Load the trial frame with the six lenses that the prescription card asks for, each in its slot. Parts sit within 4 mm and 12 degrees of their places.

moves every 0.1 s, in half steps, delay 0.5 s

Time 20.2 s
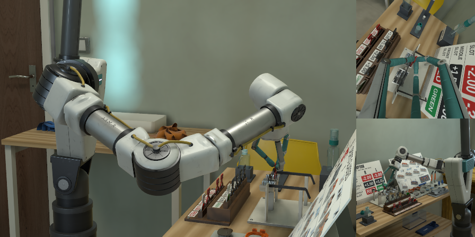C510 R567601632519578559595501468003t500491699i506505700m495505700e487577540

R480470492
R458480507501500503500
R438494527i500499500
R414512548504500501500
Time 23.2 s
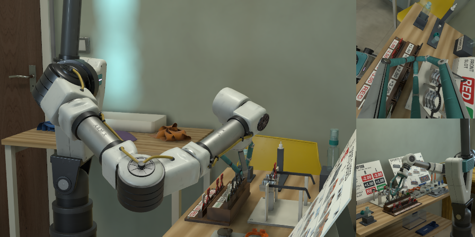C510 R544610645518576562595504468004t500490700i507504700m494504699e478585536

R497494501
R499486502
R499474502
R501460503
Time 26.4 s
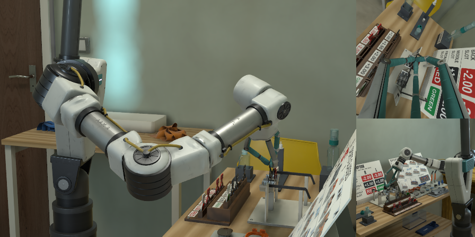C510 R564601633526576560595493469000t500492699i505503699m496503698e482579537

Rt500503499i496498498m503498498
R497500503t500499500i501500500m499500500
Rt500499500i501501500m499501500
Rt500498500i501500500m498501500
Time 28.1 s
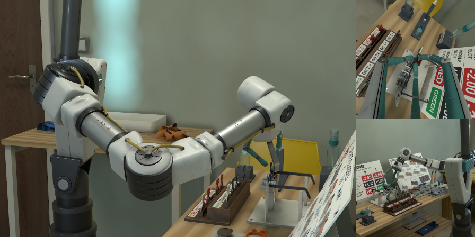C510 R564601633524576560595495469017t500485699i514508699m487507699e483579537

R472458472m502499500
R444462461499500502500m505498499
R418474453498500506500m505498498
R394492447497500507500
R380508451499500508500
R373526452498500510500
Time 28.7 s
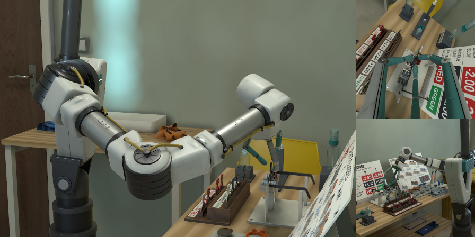C510 R563599631524576560595495469022t500484700i514508699m481510701e482578536

R371536458498500510500
R373550463496498509500
R381560468496498509500
R401568478
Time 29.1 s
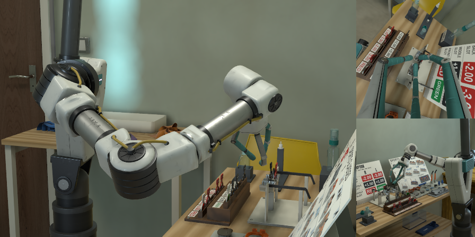C510 R552594624523577560595497468019t500484700i514508699m486508700e474575528

R425572490500500506500
R455566499499500504500
R478556506
R490540509
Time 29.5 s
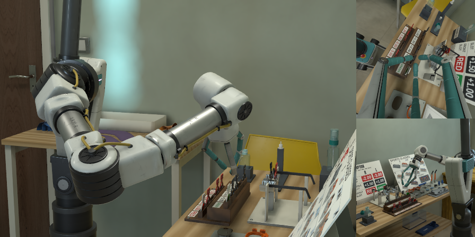C510 R531600616520579559595501468018t500484700i514508699m487508699e455574518

R496528511
R494516509
hold
hold
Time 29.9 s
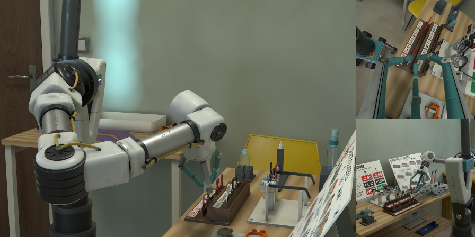C510 R517612613517580558595503468018t500484700i514508699m487508699e440573513

hold
R499498502t500504499i497499500m502499500
Rt500506499i496498500m504498500
Rt500506500i496498500m504498500
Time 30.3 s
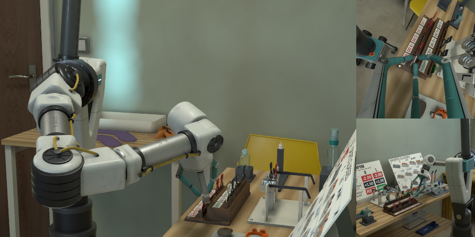C510 R515618614516580558595504468018t500484700i514508699m487508699e439575513

Rt500504500i496498500m504498500
Rt500504500i496498500m504498500
Rt500505500i496497500m504497500
Rt500499500i500499500m500499500
Rt500504498i494496497m505496497
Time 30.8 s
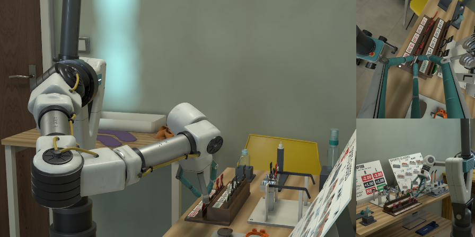C510 R515618614516580558595504468011t500489699i511506699m489506699e439575513

Rt500509496i489493495m510493495
Rt500514494i485491493m514491493
R499496502t500513495i489491495m512492495
R499488502
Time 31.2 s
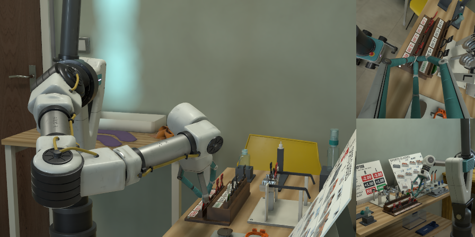C510 R515618614516580558595504468005t500492700i508505700m492505700e439575513

R501476503m511491495
R501456503
R506436507
R520414514
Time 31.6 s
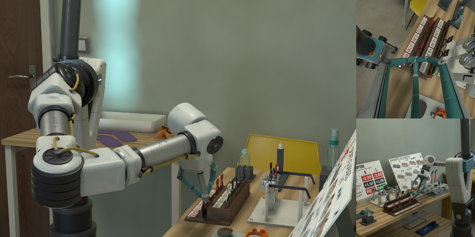C510 R515618614516580558595504468000t500493699i504504698m495504698e439575513

R538400524500500496500i490490495
R563398538498500493500
R583406552495500490500e617494542
R601424561494500487500
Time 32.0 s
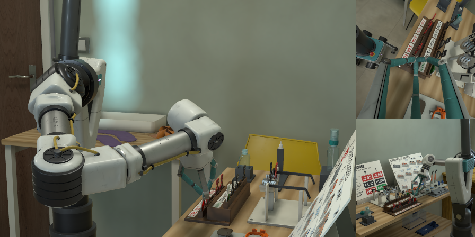C510 R516615614516580558595504468000t500493699i504504698m495504698e440574513

R611440567495500485500i490489495m510490495
R617460568495500485500
R621478565495500485500
R615498556496500488500
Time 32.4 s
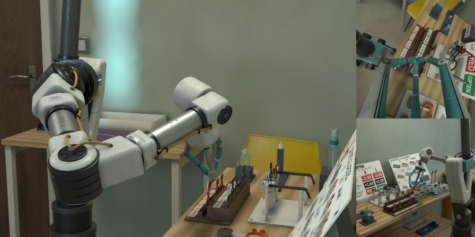C510 R521601617518580558595502468000t500493699i505504698m495504698e450573516

R601514544496500488500
R574524529
R546524514i491489495
R521518506
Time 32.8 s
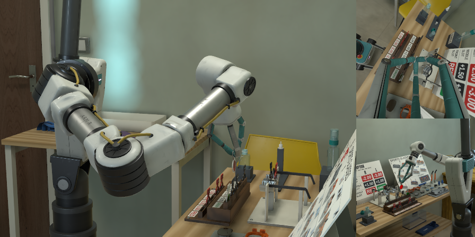C510 R539590626523580556595495468000t500493699i505504698m495503698e472572526

R508508501
hold
Ri492489495m509490495
hold
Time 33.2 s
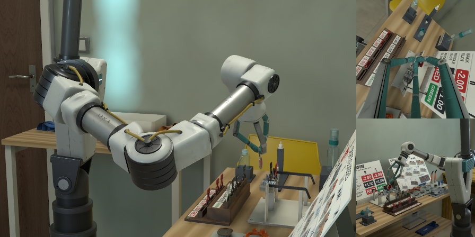C510 R557591634527580554594488469000t500493699i504503699m495503698e484573536

hold
R499506504
R499514504
R499522502
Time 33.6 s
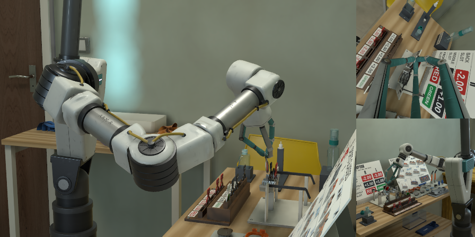C510 R560594634529579554594487469000t500492699i505503699m495503698e485574537

R497522501
R497522501
R499520502501500503500i493489495m508490496
R504516501502500505500
R506512500503500510500
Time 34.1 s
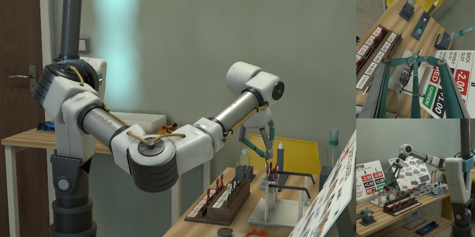C510 R560595634529579554594487469000t500492699i505503698m495503698e485574537

R506510500504500512500
R504508501503500510500
R502504501502500507500
hold
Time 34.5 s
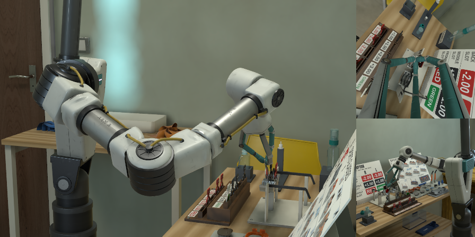C510 R560600634528579554594488469000t500492699i505503698m495503698e483577537

hold
hold
Rt500510496i495491497m505492497
Rt500503499i498497499m502497499
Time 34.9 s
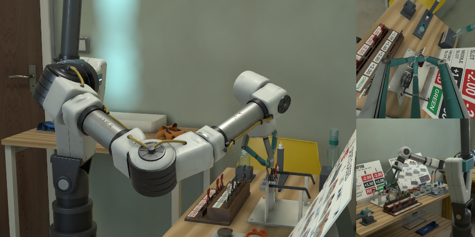C510 R561601634523580556595494469000t500492699i505503698m495503698e484577538

R497498503t500499500i501500500m499500500
Rt500499500i501501500m499501500
Rt500498500i502501500m498501500
Rt500498500i502500500m498500500
Rt500495500i506502500m494502500
Ri507503500m493503500
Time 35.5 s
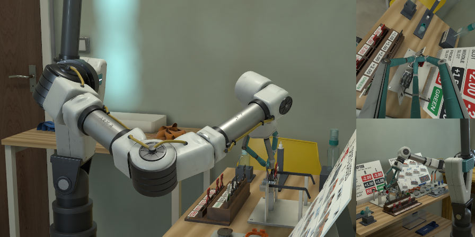C510 R561601634522580556595495469001t500491699i505503699m495503699e485577538

Ri507503500m493503500
Ri502501501m497501501
Rm500500501
hold
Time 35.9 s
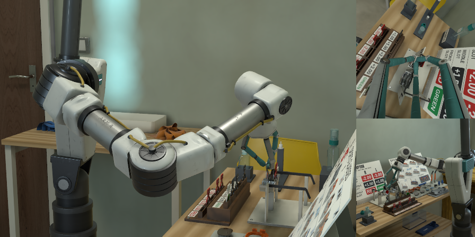C510 R561601634522580556595495469006t500489699i507505699m493505699e485577538

R497498503
hold
R497496503
R494488498
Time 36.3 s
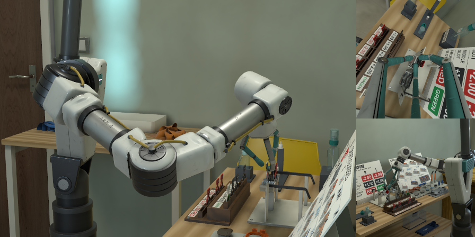C510 R561602634522580556595495469019t500485699i514508699m486508699e485577538

R492480493
R489470485
R479464481
R458468475501500503500
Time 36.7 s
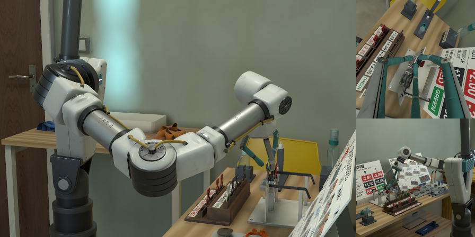C510 R561602634522580556595495469017t500485699i513508700m487508700e485577538

R433480474
R407498474502500505500
R390512474504500506500
R380528478503500508500
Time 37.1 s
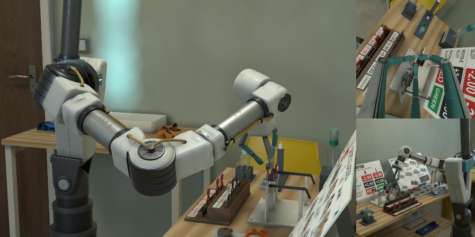C510 R560599633522580556595495469017t500485699i513508700m487508700e484576537

R378538482503500508500
R382552488503500508500
R393562492503500508500
R416568499
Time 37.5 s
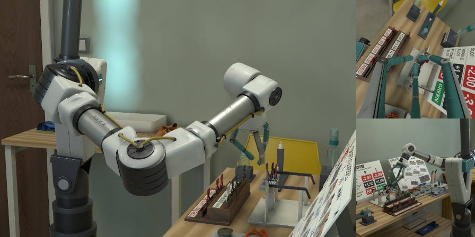C510 R549596628522580556595497468017t500485699i513508700m487508700e475575529

R442568505502498505500
R468560509
R485548511
R494536510
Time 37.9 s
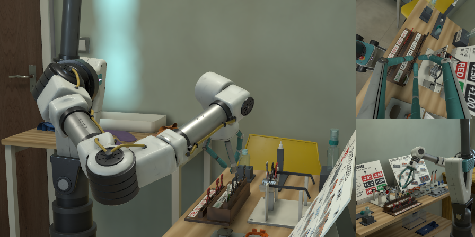C510 R532602625519579558595501468017t500485699i513508700m487508700e463577522

R496524509
R497514507
hold
hold
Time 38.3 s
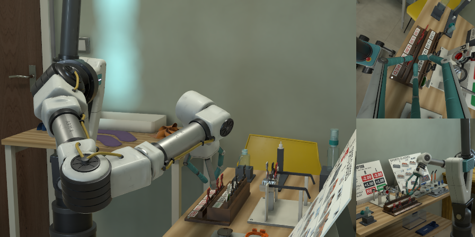C510 R520614625516579559595504468017t500485699i513508700m487508700e451580519

hold
Rt500502500i497499500m503498500
Rt500504500i495497500m504497500
Rm505497500
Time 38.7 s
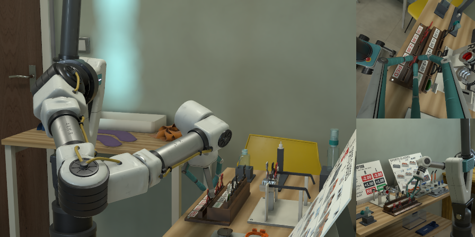C510 R519618626516579559595504468017t500485699i513508700m487508700e451581519

Rt500504500i495497500m505498500
Rt500504500i495497500m505498500
Rt500504500i495497500m505497500
Rt500501500i499499499m501499499
Rt500505498i494496497m506496497
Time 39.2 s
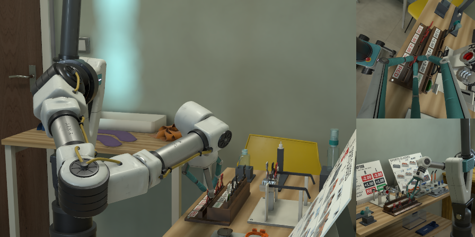C510 R519618626516579559595504468010t500488699i510506700m490506700e451582519

Rt500509496i488493494m511493494
Rt500512495i485490493m515490493
hold
R499490502
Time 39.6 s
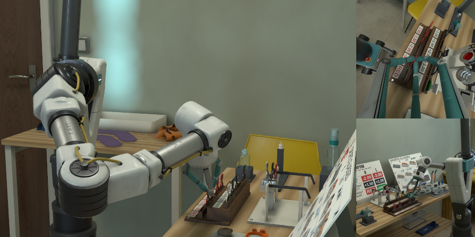C510 R520618626516579559595504469003t500491700i506504700m494504700e451582519

R499478502
R501460503m513491494
R504442501
R515420500
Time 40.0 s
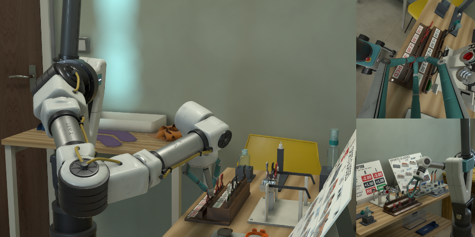C510 R520618626516579559595504469000t500492699i505503699m496503699e451582519

R532404495498500499500
R555396492
R576398487499500497500
R595410484499500497500
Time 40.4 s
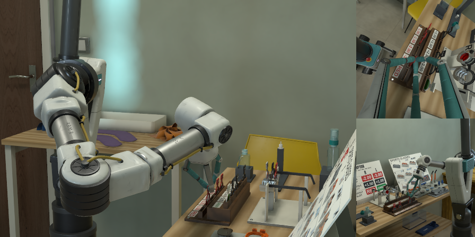C510 R520615626516579559595504468000t500492699i505503699m496503699e452581519

R609424480
R618442480498500495500
R621458477
R614478478
